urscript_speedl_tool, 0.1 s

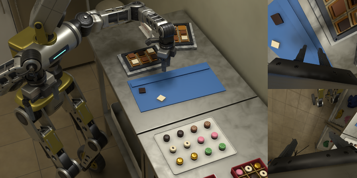R -360 1014 989, 0 100 0, 59 0 81, 110. L 99 1258 1474, 0 100 0, 42 0 91, 39. Base. Camera 1329, -3 69 72, 100 4 0

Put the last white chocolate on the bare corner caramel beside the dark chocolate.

speedl(in_tool([0.000, 0.000, 0.000, 0.00, 0.00, 0.00]), a=5) # right
rq_move(0) # right
speedl(in_tool([-0.078, -0.230, -0.003, -0.04, 0.01, 0.32]), a=5) # left
rq_move(164) # left
set_base([0.000, 0.000, 0.00])
